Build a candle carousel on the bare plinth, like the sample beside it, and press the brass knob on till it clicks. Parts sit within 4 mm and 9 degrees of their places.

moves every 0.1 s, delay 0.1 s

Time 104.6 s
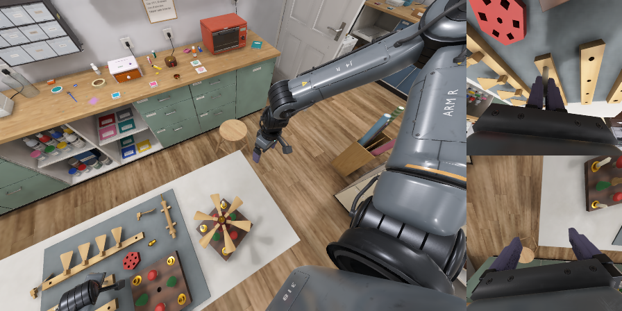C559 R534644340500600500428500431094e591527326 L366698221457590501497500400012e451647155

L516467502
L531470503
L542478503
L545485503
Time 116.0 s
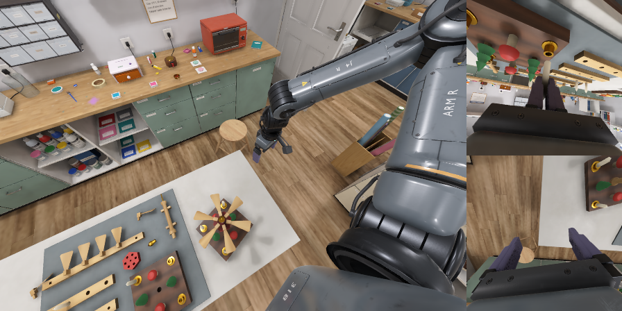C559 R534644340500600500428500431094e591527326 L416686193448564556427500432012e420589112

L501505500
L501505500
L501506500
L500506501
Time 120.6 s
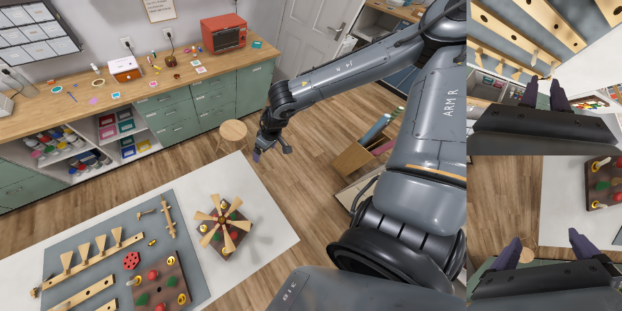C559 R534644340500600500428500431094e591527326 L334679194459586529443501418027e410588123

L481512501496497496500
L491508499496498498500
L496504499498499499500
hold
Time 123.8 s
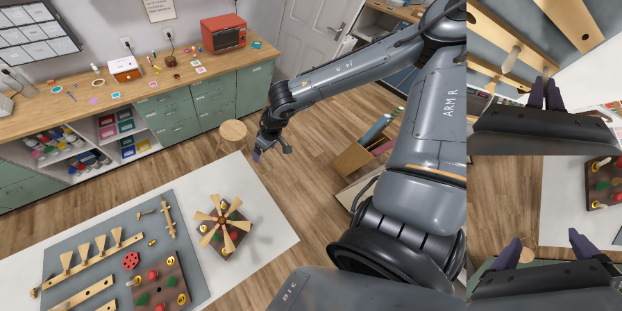C559 R534644340500600500428500431094e591527326 L320699197464591522448500415012e405607147

L512458505500508499500e498476478
L521457509500513499500
L531463513500515500500
L540471516500514500500
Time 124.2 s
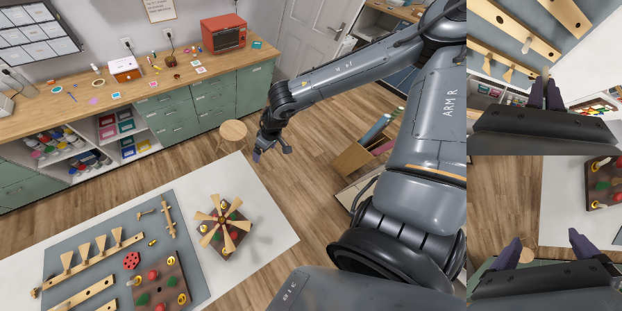C559 R534644340500600500428500431094e591527326 L325680199466591526438499421012e405598137

L545478518500512499500
L547482520501511499500
L547485520501511499500
L549489520500511499500
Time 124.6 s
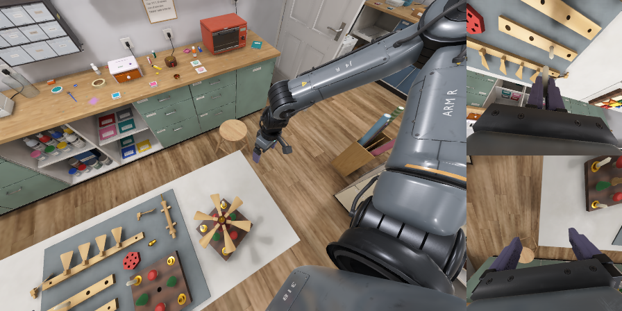C559 R534644340500600500428500431094e591527326 L343669207472591531425499434012e407589127

L549491520500510500500
L549493520501509500500
L549495520501509499500
L550497520500510499500
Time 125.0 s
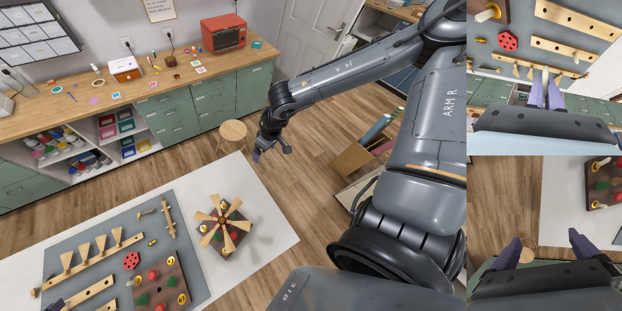C559 R534644340500600500428500431094e591527326 L362665214476591535417499445012e408584123

L550498520500510500500
L549500520500509500500
L549502520500509499500
L549503520500509499500
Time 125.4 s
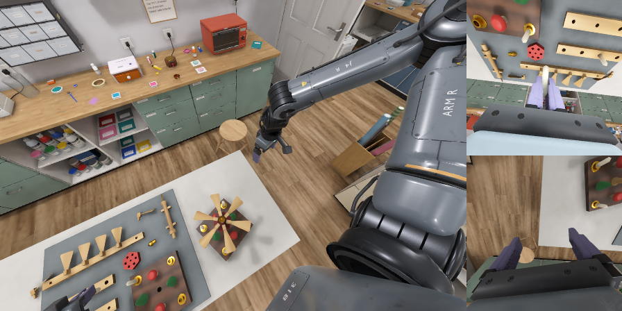C559 R534644340500600500428500431094e591527326 L387664224482591538409499459012e408587125

L549505519500510500500e498521514
L549507519500511500500e498523517
L548509519500511500500
L548513519500512500500
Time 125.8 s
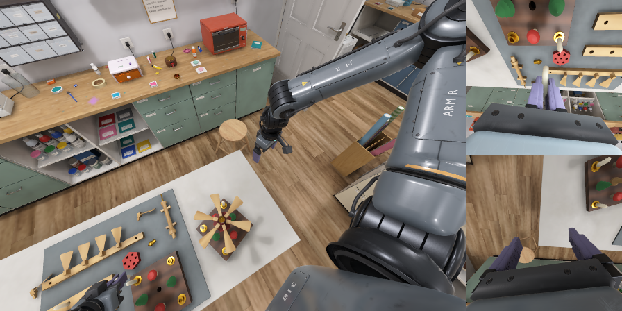C559 R534644340500600500428500431094e591527326 L409666232489591541404500474012e407596131

L545519518500514500500
L540525515500515499500
L528529510500513500500
L515530505500510500500
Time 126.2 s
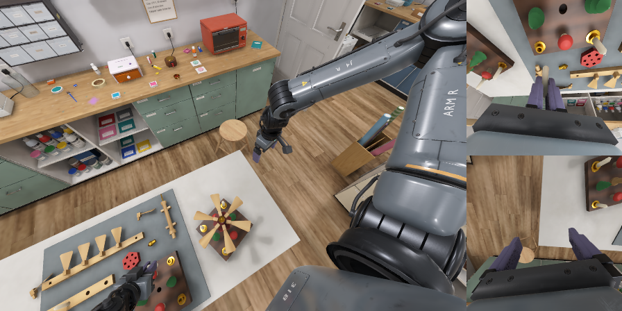C559 R534644340500600500428500431094e591527326 L429674240497591542400500494012e410610139

L506526502500506500500
L501519500
L500511500
L500506499
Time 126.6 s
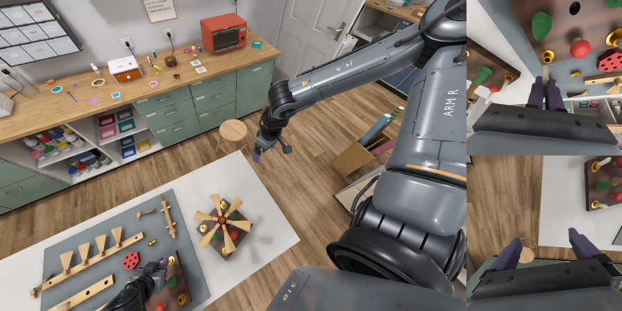C559 R534644340500600500428500431094e591527326 L433685242501591542400500504012e413615139

hold
hold
hold
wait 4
L500501501
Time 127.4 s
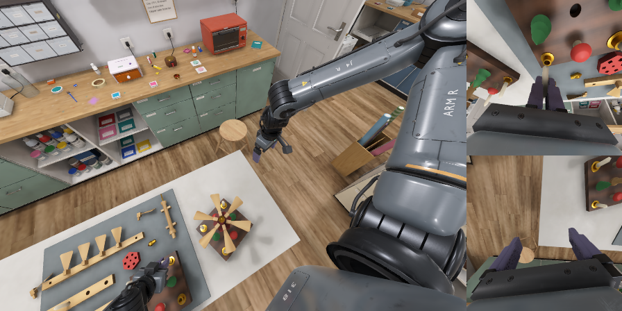C559 R534644340500600500428500431094e591527326 L433686241501591542400500504012e414615139

L499504500
L499506500499500499500
L499506499
L500505500499500500500
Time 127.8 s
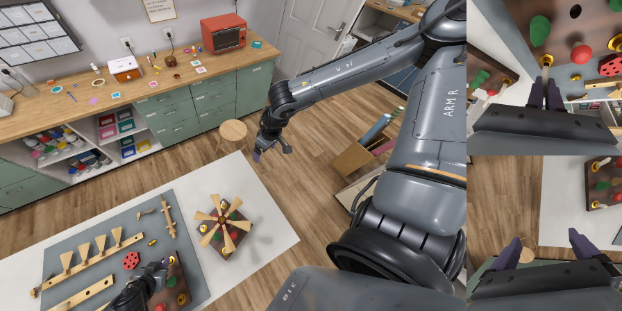C559 R534644340500600500428500431094e591527326 L433688241502591541400500504012e414616139

L500506500
L500506500
L500505500
L500505500
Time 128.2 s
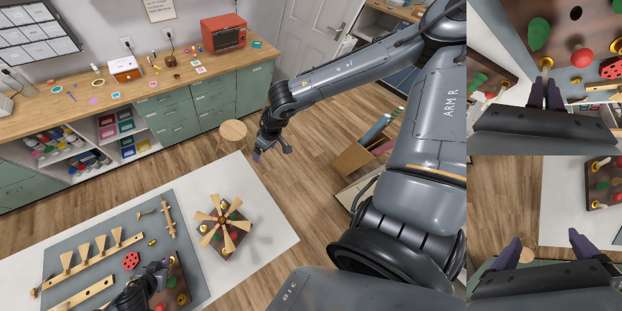C559 R534644340500600500428500431094e591527326 L433691241502591541400500504012e415617139

L500506500
L500506500
L500505500
L500505500
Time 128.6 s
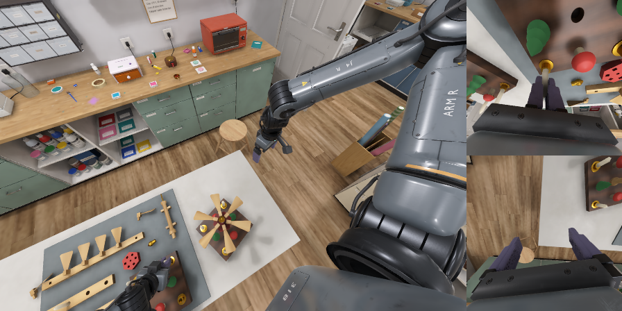C559 R534644340500600500428500431094e591527326 L433693241502591541400500504012e415618139

L500504500
L500502500
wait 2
L500502500500500500510
L500502500500500500508
hold
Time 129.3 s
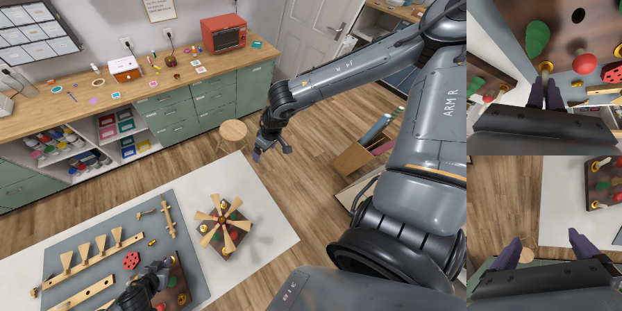C559 R534644340500600500428500431094e591527326 L433694241502591541400500504012e416618139

hold
hold
hold
L500496499
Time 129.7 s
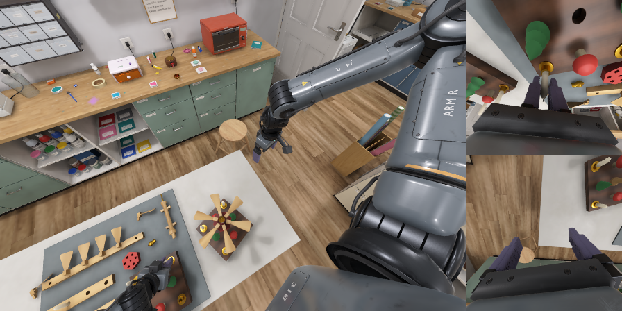C559 R534644340500600500428500431094e591527326 L433695241502591541400500504020e416618139

L500487497
L499477494
L498466490
L492463487502499500507
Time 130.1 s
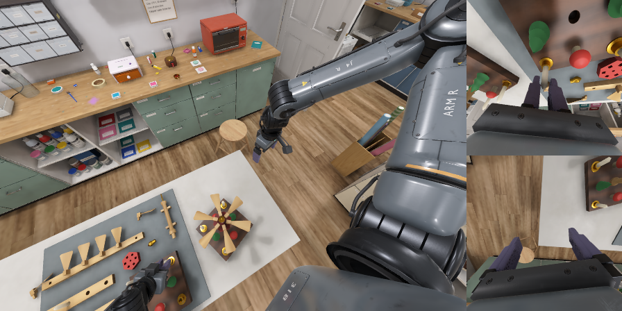C559 R534644340500600500428500431094e591527326 L432687239502591541400500504020e414615138

L476469485506496501500
L463478483509495501500
L456486481508496500500
L452492480507496500500
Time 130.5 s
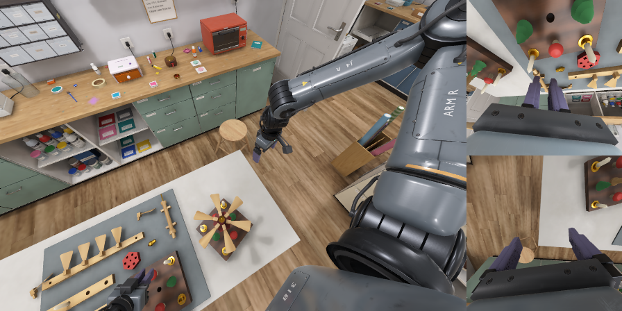C559 R534644340500600500428500431094e591527326 L423676233499588548400499499020e411600127

L451495480506497501500
L452496479505497501500
L452498479505497501500
L452500479505497501500
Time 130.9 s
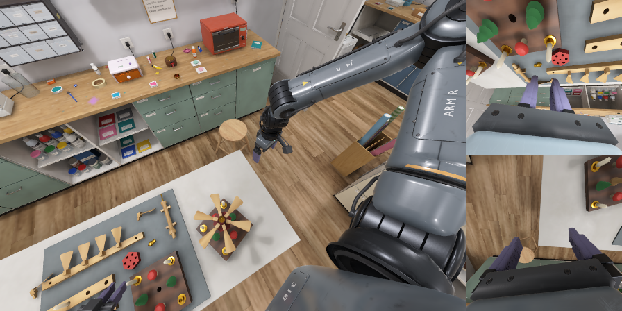C559 R534644340500600500428500431094e591527326 L399673223495583556400499493027e411581119

L452501479505497500500
L452501478504497500500
L452502478504497501500
L453504479505497501500
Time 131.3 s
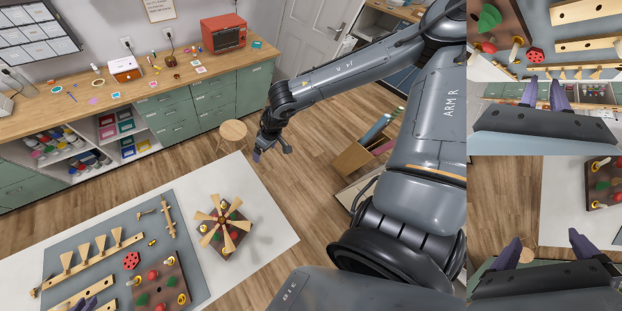C559 R534644340500600500428500431094e591527326 L380673215493579561401499489027e411573117

L453506479505497501500
L453508479505497501500
L452509480505497501500
L455512481506496501500
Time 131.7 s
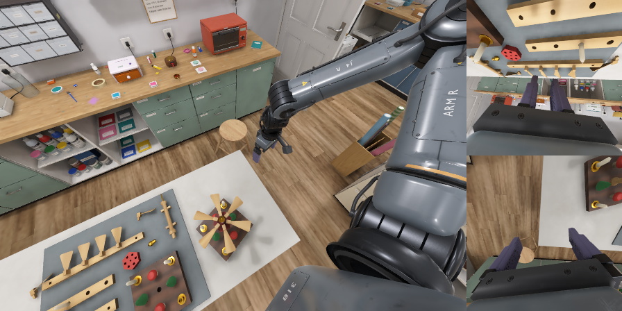C559 R534644340500600500428500431094e591527326 L357676205489573567401499485027e411577118

L459516483506496501500
L467518486506496501500
L478517491505496501500
L489514495504497500500
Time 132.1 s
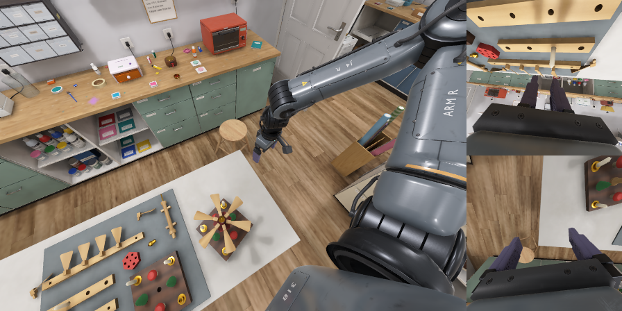C559 R534644340500600500428500431094e591527326 L340683198484566573402499479027e411591122

L495509498
L498505499
hold
hold
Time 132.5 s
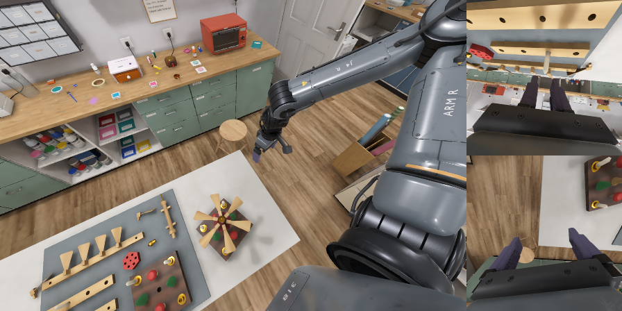C559 R534644340500600500428500431094e591527326 L338686197483564575403500478027e411596124

hold
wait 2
L498507505
L497514509
L497520513501499501500
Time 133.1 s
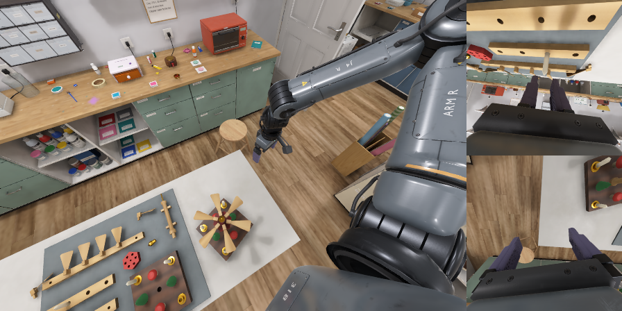C559 R534644340500600500428500431094e591527326 L338688198483565574403500478027e411597126

L496523514
L497522514500500500500
L496517513
L497514509
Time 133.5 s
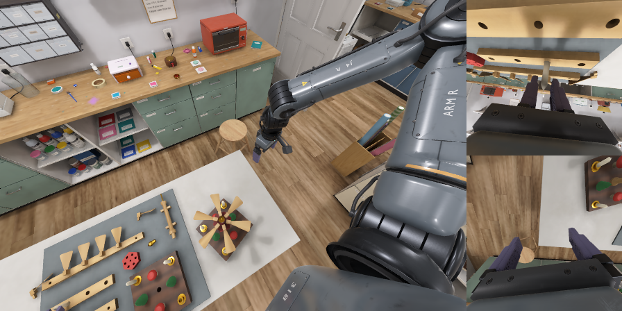C559 R534644340500600500428500431094e591527326 L336697204482564575403500477027e410606134

L498511506
L499507503
L499503502
L500501501
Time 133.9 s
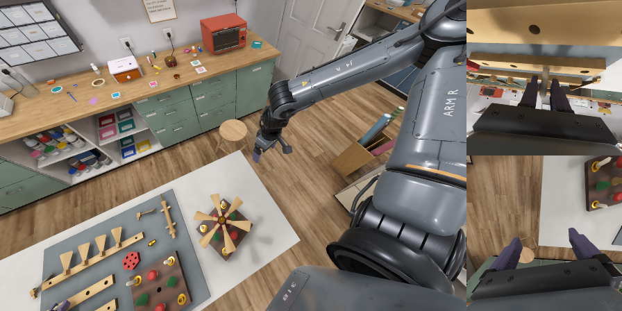C559 R534644340500600500428500431094e591527326 L335701207482564575403500477027e410610140

hold
hold
L500500500500500500473
hold
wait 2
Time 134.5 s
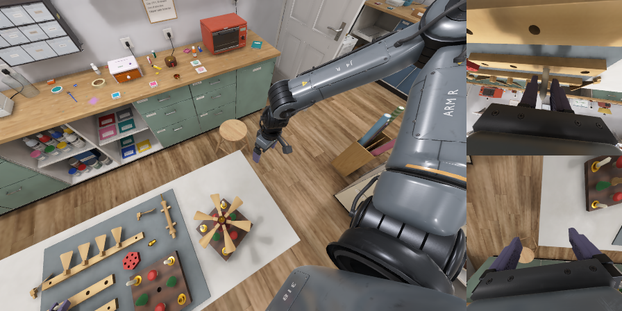C559 R534644340500600500428500431094e591527326 L335702207482564575403500477027e410610140

hold
hold
hold
hold
L500490500
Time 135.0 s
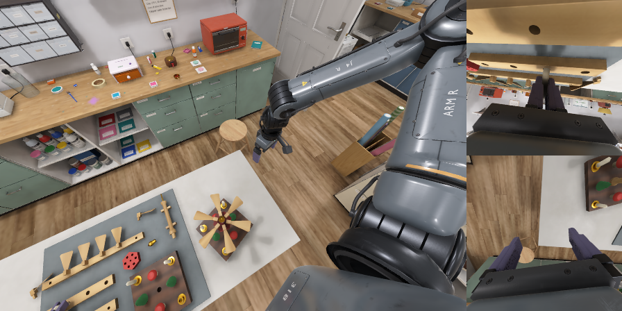C559 R534644340500600500428500431094e591527326 L335702207482564575403500477011e410610140

L500479500
L499469498500501500500
L501463499500503500500
L513463498500509500500e497469480
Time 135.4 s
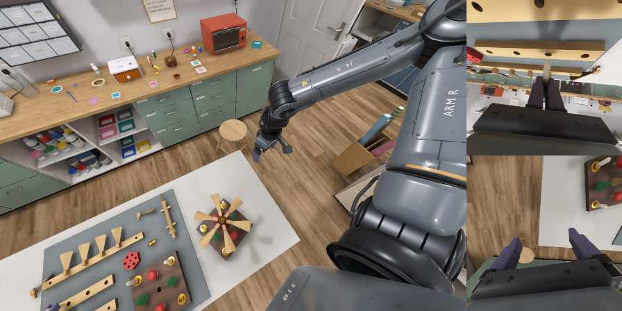C559 R534644340500600500428500431094e591527326 L335691207483564575402499478011e410605134

L527468497500514500500
L540477497500513500500
L550485499501511499500
L554489500501510499500
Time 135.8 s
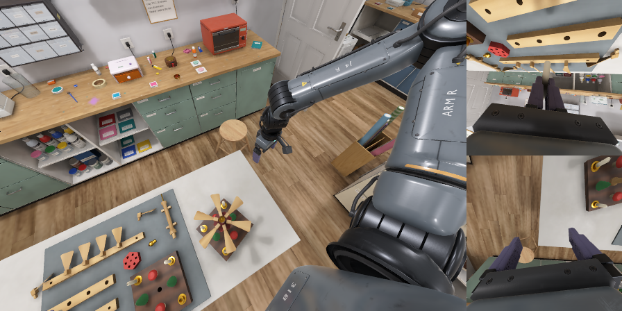C559 R534644340500600500428500431094e591527326 L349679206496565576400499495011e410592124

L554491500500509500500
L553493500500508500500
L554495500501507499500
L554496501501507499500
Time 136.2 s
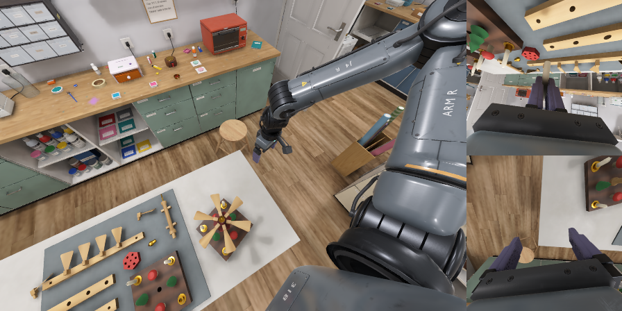C559 R534644340500600500428500431094e591527326 L373676206506564576400499508011e412577117

L553497501500507500500
L553497501500507500500
L554498501500507500500
L554499501500507500500
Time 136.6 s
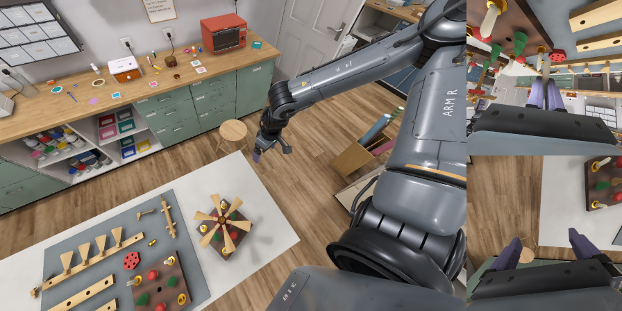C559 R534644340500600500428500431094e591527326 L397674206513564575402499518011e412566117

L553499501500507500500
L553500502500507499500
L554501502500507499500
L554502502500508500500
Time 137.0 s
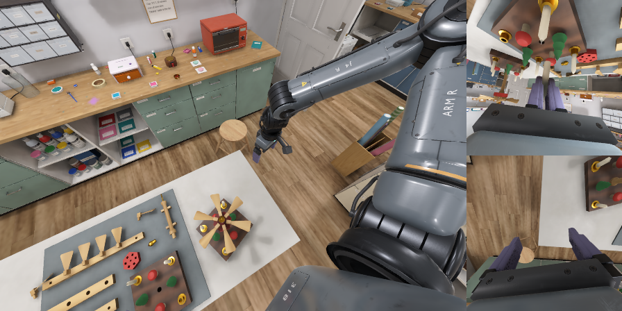C559 R534644340500600500428500431094e591527326 L420674206521564573404500528011e412563117

L554503503500509500500
L553505505500511500500
L549508506500512500500
L532514507500512500500
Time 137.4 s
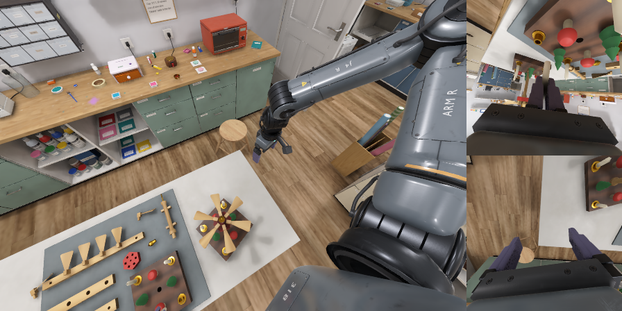C559 R534644340500600500428500431094e591527326 L444676208532564570409499542011e412568116

L514518506500511499500
L503519504
L500518501499502500500
L500512500
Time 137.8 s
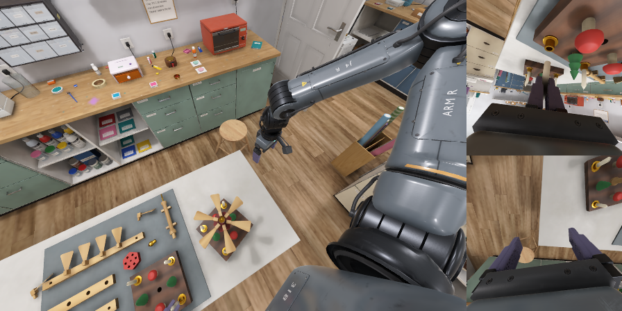C559 R534644340500600500428500431094e591527326 L450683210540564565415500553011e414580115

L499506500
L499502500
hold
hold
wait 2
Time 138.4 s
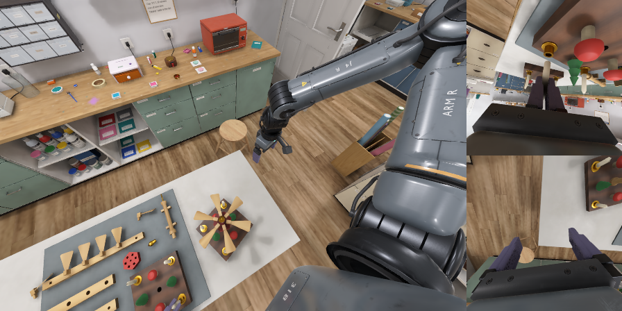C559 R534644340500600500428500431094e591527326 L450686210541565565415500553011e415584115

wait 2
L500502500
L500504500
L501505500
L501506500
L501506500
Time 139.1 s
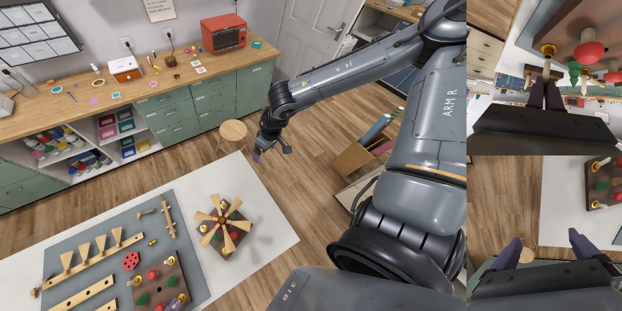C559 R534644340500600500428500431094e591527326 L450688210541565565415500553011e415585115

L500505500
L499505500
L500506500
L500506500
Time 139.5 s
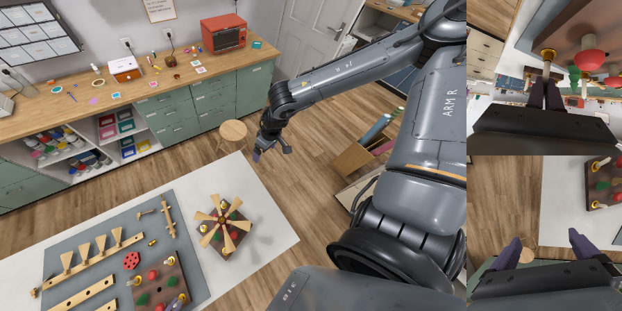C559 R534644340500600500428500431094e591527326 L450690210541565565415500553011e416587115

L500506500
L500505500
L500505500
L500506500
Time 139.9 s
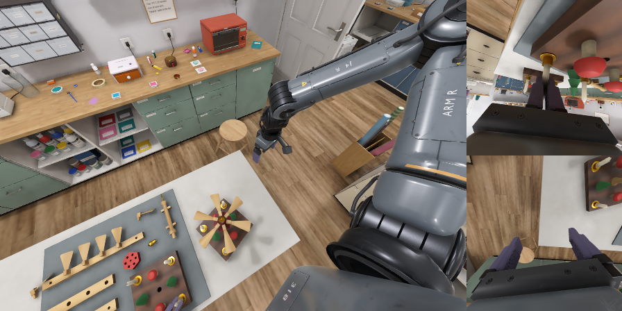C559 R534644340500600500428500431094e591527326 L450693210541564565415500553011e416590115

L500506500
hold
hold
L500500500500500500500
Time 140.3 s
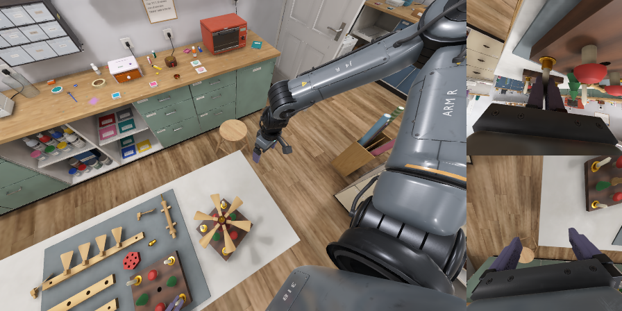C559 R534644340500600500428500431094e591527326 L451694210541564565415500553011e417592116

hold
hold
hold
L500500500500500500510
L500500500500500500509
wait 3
L498495497
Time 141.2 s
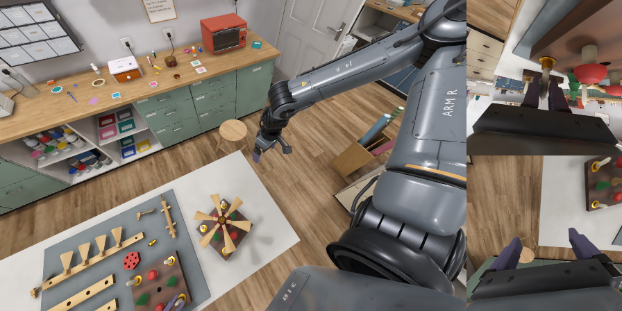C559 R534644340500600500428500431094e591527326 L451694210541564565415500553021e417592116

L495488492
L492482488
L492477487
L493480488
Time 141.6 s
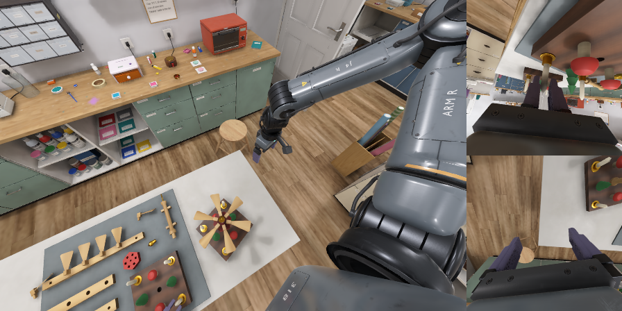C559 R534644340500600500428500431094e591527326 L448690207541564565415500553020e415585115

L495485491
L498491496
L499496498
L499498499
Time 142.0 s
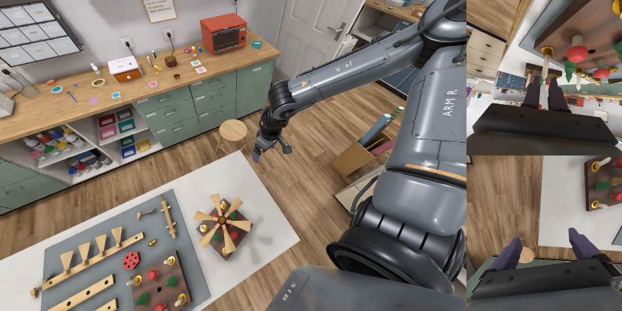C559 R534644340500600500428500431094e591527326 L446683203541564565415500553020e413574115

hold
L500500500
hold
hold
B500500504
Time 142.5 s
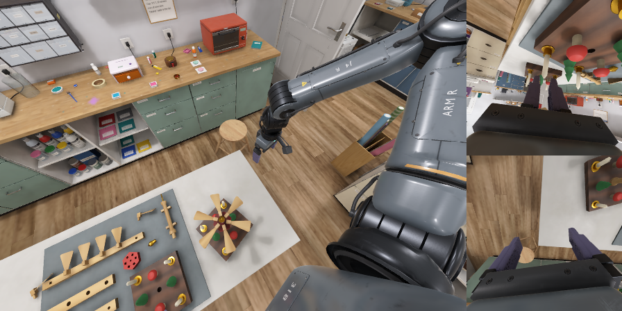C559 R534644340500600500428500431094e591527326 L446682203541564565415500553020e413574115

B500500511
B500500520
B500500529
B500500538
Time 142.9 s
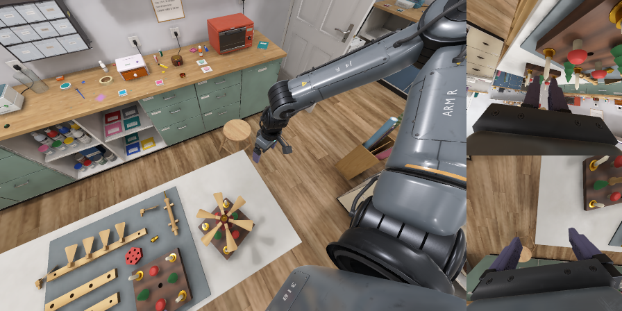C559 R532644339500600500427500431094e590527324 L444682202541564565415500553020e410574116

B500500546
B500500554
B500500560
B500500566
